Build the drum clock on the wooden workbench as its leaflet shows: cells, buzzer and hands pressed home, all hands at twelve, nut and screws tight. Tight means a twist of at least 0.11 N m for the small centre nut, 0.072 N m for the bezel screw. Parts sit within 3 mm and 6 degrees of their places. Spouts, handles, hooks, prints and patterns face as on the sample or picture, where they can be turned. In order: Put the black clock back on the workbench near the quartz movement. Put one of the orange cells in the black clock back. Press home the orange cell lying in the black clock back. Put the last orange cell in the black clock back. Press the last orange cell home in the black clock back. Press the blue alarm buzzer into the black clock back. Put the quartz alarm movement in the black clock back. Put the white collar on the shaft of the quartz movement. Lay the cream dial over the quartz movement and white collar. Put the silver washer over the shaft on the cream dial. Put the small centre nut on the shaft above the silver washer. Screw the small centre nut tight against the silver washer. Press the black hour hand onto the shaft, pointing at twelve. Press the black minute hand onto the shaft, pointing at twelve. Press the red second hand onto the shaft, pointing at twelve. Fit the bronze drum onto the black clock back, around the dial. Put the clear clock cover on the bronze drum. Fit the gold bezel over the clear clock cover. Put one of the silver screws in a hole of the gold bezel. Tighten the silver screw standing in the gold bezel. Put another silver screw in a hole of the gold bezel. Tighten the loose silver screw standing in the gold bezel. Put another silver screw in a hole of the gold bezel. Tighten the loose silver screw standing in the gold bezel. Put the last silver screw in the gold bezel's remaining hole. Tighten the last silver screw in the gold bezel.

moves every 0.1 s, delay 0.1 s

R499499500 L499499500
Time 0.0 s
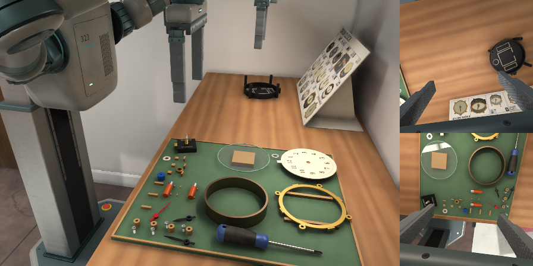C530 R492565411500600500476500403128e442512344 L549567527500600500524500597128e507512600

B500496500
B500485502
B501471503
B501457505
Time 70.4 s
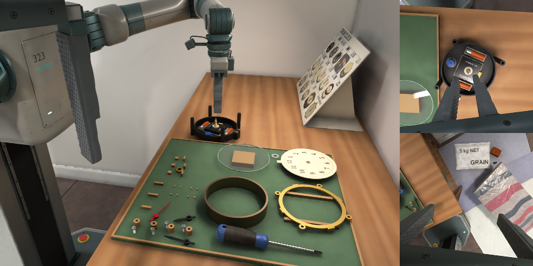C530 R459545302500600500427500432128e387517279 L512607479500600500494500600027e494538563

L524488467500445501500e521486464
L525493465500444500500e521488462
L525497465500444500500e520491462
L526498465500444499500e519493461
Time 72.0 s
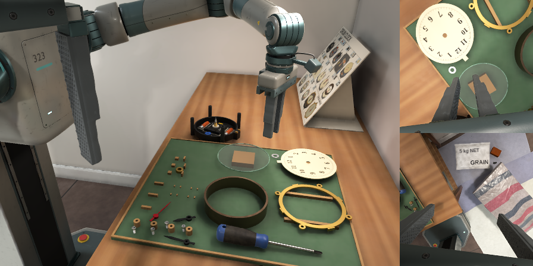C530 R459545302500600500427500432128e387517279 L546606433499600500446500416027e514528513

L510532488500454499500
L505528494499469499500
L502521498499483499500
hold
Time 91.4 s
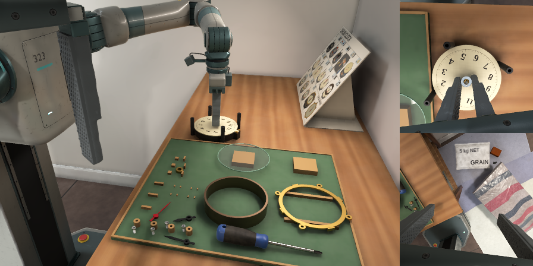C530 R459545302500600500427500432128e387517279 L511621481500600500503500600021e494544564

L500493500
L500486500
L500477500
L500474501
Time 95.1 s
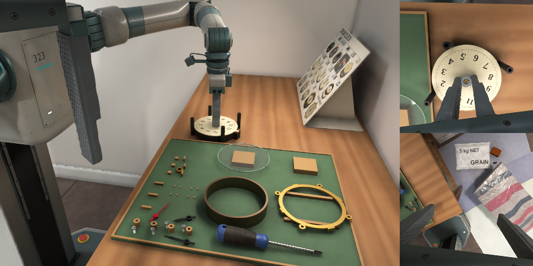C530 R459545302500600500427500432128e387517279 L511621481500600500504500600021e494545564

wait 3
L499498501
hold
L499499501
L499501500
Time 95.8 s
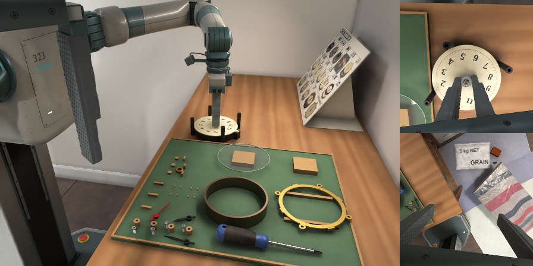C530 R459545302500600500427500432128e387517279 L511621481500600500504500600021e494544564

hold
L499502500
L499503501
L499503501
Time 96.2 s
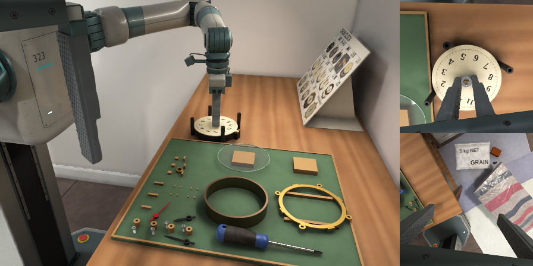C530 R459545302500600500427500432128e387517279 L511621481500600500504500600021e494545564

hold
hold
hold
hold
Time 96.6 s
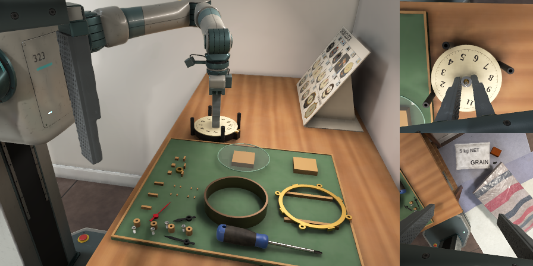C530 R459545302500600500427500432128e387517279 L511622481500600500504500600021e494545564

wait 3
L499500500
hold
hold
L499500500500500500510
L499500501500500500506
hold
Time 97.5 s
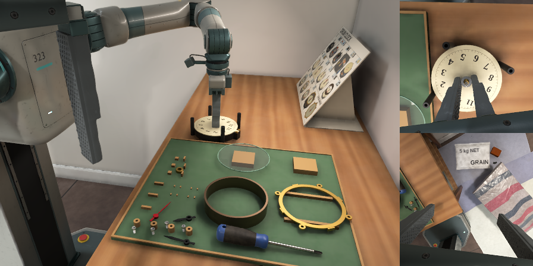C530 R459545302500600500427500432128e387517279 L511622481500600500504500600031e495545564

hold
L499498501
L499494501
L499485500
L499470500
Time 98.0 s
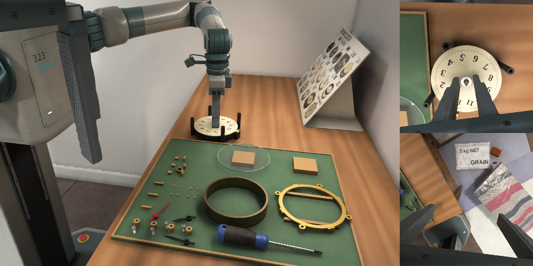C530 R459545302500600500427500432128e387517279 L511622481500600500504500600027e495545564

L498459497501499501500
L496455491503497502500
L492460477505494505500e520473465
L486470457507492507500e532474443
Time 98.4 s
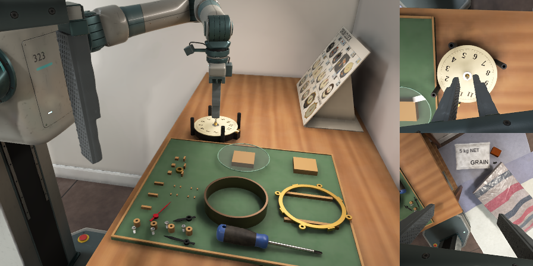C530 R459545302500600500427500432128e387517279 L510611480499600501503499600027e495540563

L480481440509491509500e540478422
L476490429510490510500e540483411
L474496424509489510500
L473498422509489511500
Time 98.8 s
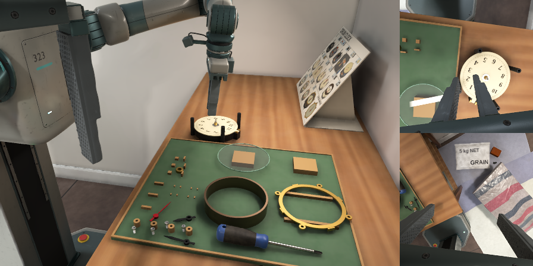C530 R459545302500600500427500432128e387517279 L505603463490599509494490599027e506532542

L473500423508489511500
L473503423507489511500e515505409
L475509429506490511500
L479518441505491510500
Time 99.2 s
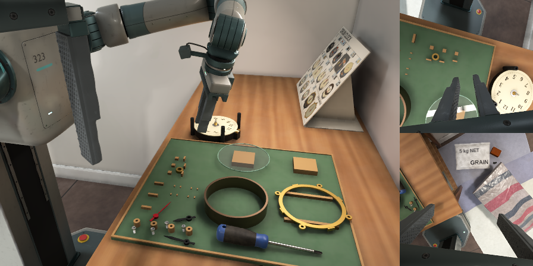C530 R459545302500600500427500432128e387517279 L497603438476595517484478596027e515532511

L484525458504493508500
L491525476502495505500
L495519489
L498511497
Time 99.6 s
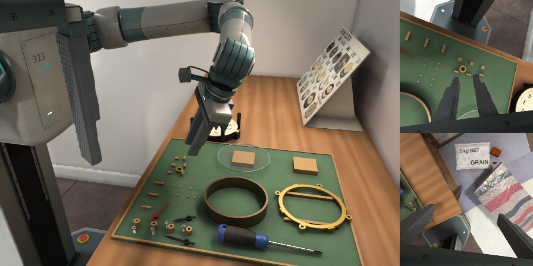C530 R459545302500600500427500432128e387517279 L491610421465591521478470593027e516538492

hold
hold
hold
hold
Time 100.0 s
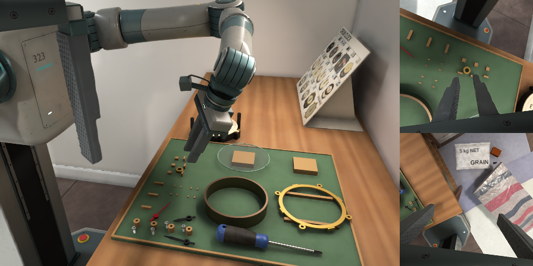C530 R459545302500600500427500432128e387517279 L491613420464591520477471593027e516540491

hold
hold
hold
L500498502
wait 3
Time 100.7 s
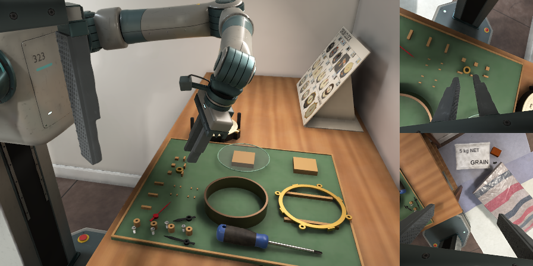C530 R459545302500600500427500432128e387517279 L491613420464591520477471593027e516540491

L495501504
L490503508
L484506512
L480508514
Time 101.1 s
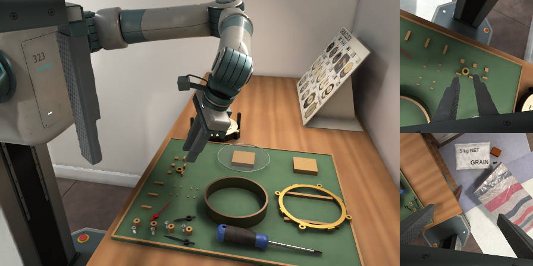C530 R459545302500600500427500432128e387517279 L490613421464591520477471593027e516540492

L478508516e501503512
L478509516e501503511
L481512514e501506509
L485516510e501509505
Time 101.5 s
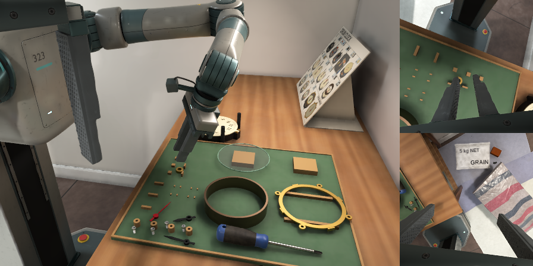C530 R459545302500600500427500432128e387517279 L483616426464591520477471593027e517541496

L491517506499500500500
L495514504
L498511502
L499509501
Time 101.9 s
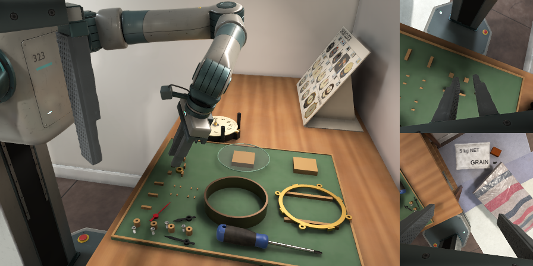C530 R459545302500600500427500432128e387517279 L480622428464591519477471593027e517544497

L502506500
L506503499
L509501499
L510501499
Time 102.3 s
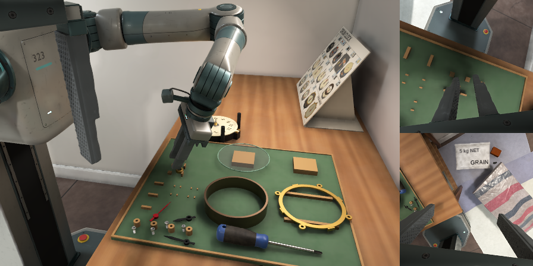C530 R459545302500600500427500432128e387517279 L481623427464591519477472593027e517545497

L507498499
L505495500500500499500
L503490500499500497500
L501486500497500494500
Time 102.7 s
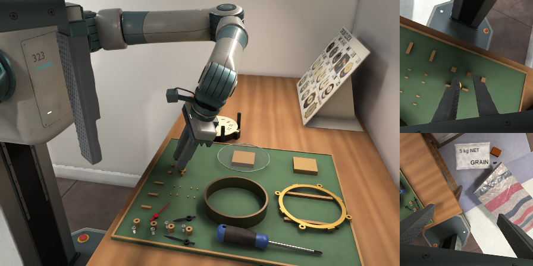C530 R459545302500600500427500432128e387517279 L483623427464591519477472593027e517545497

L502484499494499488500
L504486497492498483500
L508490494490497480500
L510494492489497480500e496477505
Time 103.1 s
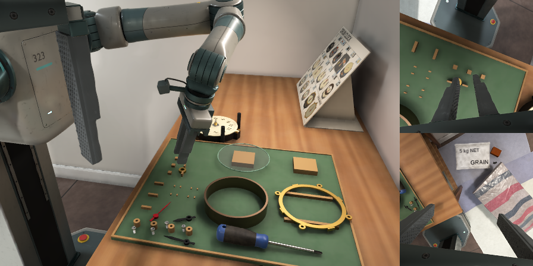C530 R459545302500600500427500432128e387517279 L485618426477596513473481594027e517540499

L510497492490498481500
L509498493491498484500
L505499495494499489500
L502499498
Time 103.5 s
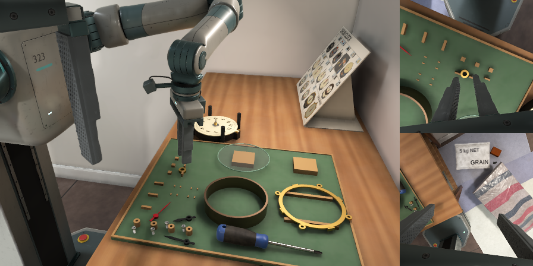C530 R459545302500600500427500432128e387517279 L488617423497600502468497595027e516533501

hold
hold
hold
L499499501500485500496
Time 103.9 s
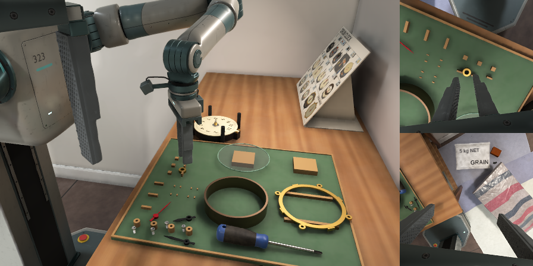C530 R459545302500600500427500432128e387517279 L488617423500600500468500595027e515532501

L499499501500469500500
L499499501500455500500
L499500501500448500500e500496500
L498500501499445500500
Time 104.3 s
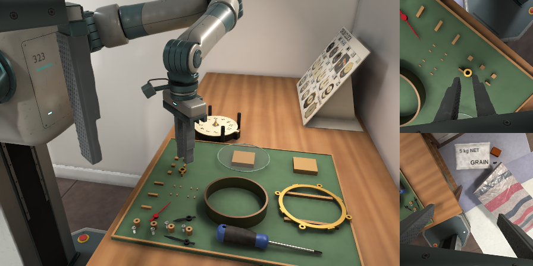C530 R459545302500600500427500432128e387517279 L488617423500600500438500579023e515531501

L498499501499445500500
L498499501500447500500
L498499501500453500500e499494498
L498500501500467500500
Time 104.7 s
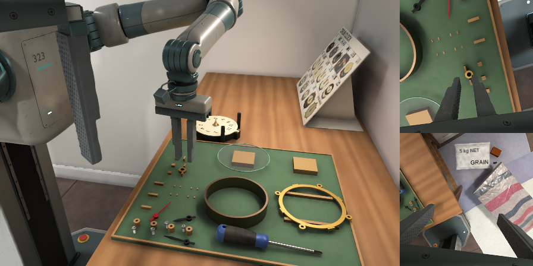C530 R459545302500600500427500432128e387517279 L488617423500600500404500529023e515530501

L496500501500482500500
L495499501
L494499501
L496500500
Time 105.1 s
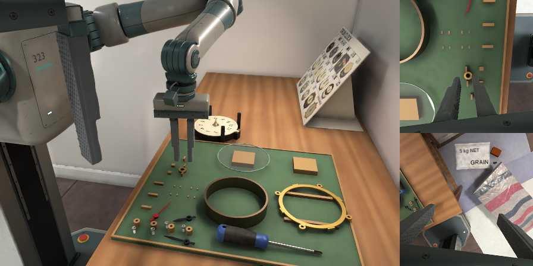C530 R459545302500600500427500432128e387517279 L487618423500600500400500507023e515528500

L497502500
hold
L499502501
hold
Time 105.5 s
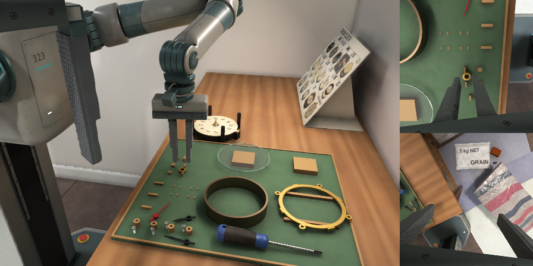C530 R459545302500600500427500432128e387517279 L486618423500600500400500507023e515529500

hold
hold
L499503501
L499507501
L499512501
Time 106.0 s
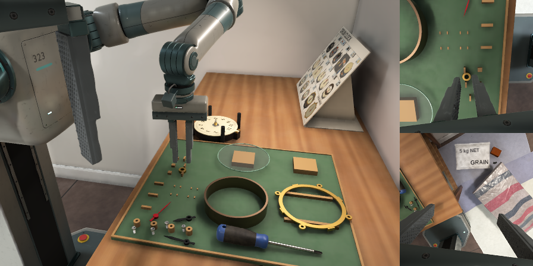C530 R459545302500600500427500432128e387517279 L486619423500600500400500507023e515529500

L499515501
L499515501
L499513501
L499511501
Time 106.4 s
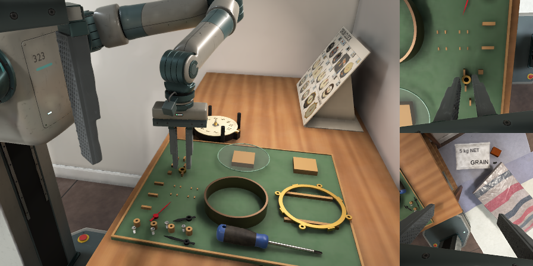C530 R459545302500600500427500432128e387517279 L486624423500600500400500507023e516532499

L499509501
hold
hold
hold
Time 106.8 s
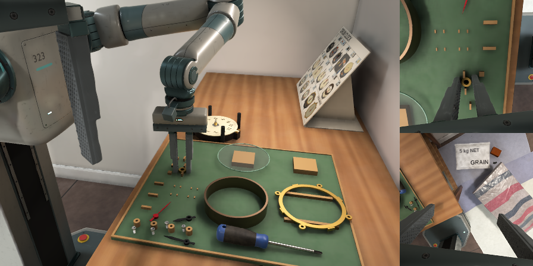C530 R459545302500600500427500432128e387517279 L486627423500600500400500507023e516535498

hold
L499500501500500500477
hold
hold
hold
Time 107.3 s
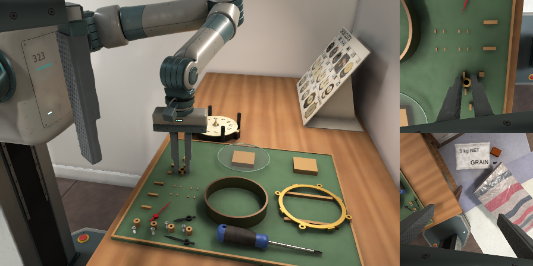C530 R459545302500600500427500432128e387517279 L486627422500600500400500507018e516535498

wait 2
L499497501
L499492501
L500481501500499500500
L500467502500497500500
L501454506500490500500e493468510
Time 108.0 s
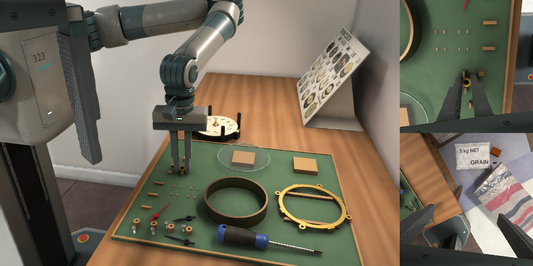C530 R459545302500600500427500432128e387517279 L486625423500600500400500507018e516534499

L503447513500480500500e491462520
L509450526500470500500e489463535
L515460541500464500500
L520474554500462500500
